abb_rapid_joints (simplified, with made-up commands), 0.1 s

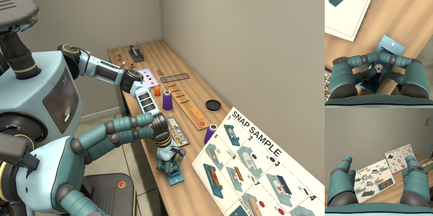R joints 21 51 47 142 -119 89 -58, 406 -393 492, 100 -3 -7, -4 -97 -22, 112, tips 19 -66 131, 19 66 131, -19 66 131, -19 -66 131. L joints 61 4 -80 82 -130 77 -58, 476 -111 23, 25 -22 -94, -68 -73 -1, 0, tips 19 6 109, 19 -7 109, -19 -12 109, -19 12 109. Torso joints 647. Base. Camera 433 -516 703, 2 75 -66, 100 -6 -4
T_ROB_R: MoveAbsJ [20.9,50.9,46.8,142.2,-119.3,89.1,-57.7], v10, fine, tool0;
T_ROB_R: g_MoveTo 111.7;
T_ROB_R: Set_thumb [18.6,-65.9,131.2];
T_ROB_R: Set_index [18.6,65.7,131.2];
T_ROB_R: Set_middle [-18.6,65.7,131.2];
T_ROB_R: Set_ring [-18.6,-65.7,131.2];
T_ROB_L: MoveAbsJ [61.4,3.6,-79.7,81.6,-130.4,76.7,-57.7], v10, fine, tool0;
T_ROB_L: g_MoveTo 0.0;
T_ROB_L: Set_thumb [18.6,6.1,108.7];
T_ROB_L: Set_index [18.6,-7.2,108.7];
T_ROB_L: Set_middle [-18.6,-12.1,109.2];
T_ROB_L: Set_ring [-18.6,12.1,109.0];
Set_torso [646.6];
Set_base [0.0,0.0,0.0];

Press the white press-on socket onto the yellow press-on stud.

T_ROB_R: MoveAbsJ [20.8,50.9,46.4,141.7,-119.6,88.7,-57.9], v20, fine, tool0;
T_ROB_L: MoveAbsJ [60.6,2.7,-80.4,78.9,-130.9,74.8,-58.5], v150, fine, tool0;
T_ROB_L: Set_thumb [18.6,5.2,108.2];
T_ROB_L: Set_index [18.6,-6.1,107.7];
T_ROB_L: Set_middle [-18.6,-7.1,107.4];
T_ROB_L: Set_ring [-18.6,7.4,107.2];
Set_base [-0.1,0.1,0.0];
